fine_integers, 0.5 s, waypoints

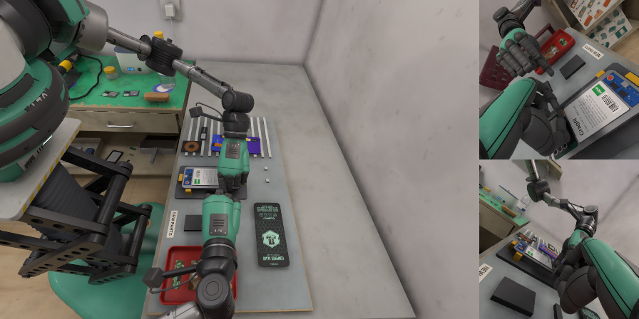R 434 -72 69, 0 64 -77, 1 77 64, 0, tips 21 43 80, 18 44 123, 6 44 74, -10 40 66, -22 39 60. L 460 7 38, 0 -4 -100, 9 100 -4, 6, tips 18 -32 106, 18 -62 108, 6 -43 69, -10 -41 61, -22 -40 56. Base. Camera 457 -335 538, 6 65 -75, 100 -2 6
43390,-7168,6866,-103,-29466,-10680,0,2092,4335,8046,1800,4383,12306,601,4351,7418,-1013,3987,6632,-2236,3889,5963,46005,705,3807,1388,31350,-613,599,1793,-3162,10627,1800,-6239,10809,621,-4284,6927,-990,-4056,6061,-2180,-3994,5554,0,0,0

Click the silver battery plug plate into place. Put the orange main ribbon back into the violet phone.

43392,-7179,6886,-103,-29467,-10680,0,2166,4434,8052,1786,4501,12312,633,4343,7403,-1018,4002,6645,-2224,3866,5981,46097,2979,5286,1388,31348,-615,732,1792,-3063,10627,1756,-6186,10844,622,-4346,7372,-988,-4047,6497,-2191,-4015,5778,8,8,2
